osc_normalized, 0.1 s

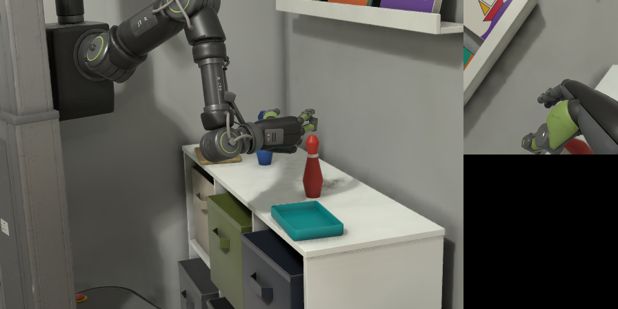R 335 -460 204, 80 59 11, 60 -80 -10, 61, tips 16 10 113, 26 86 113, 7 90 114, -12 46 64, -25 44 58. Camera -742 -1693 546, 57 78 -25, 80 -60 -4

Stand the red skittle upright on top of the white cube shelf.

done
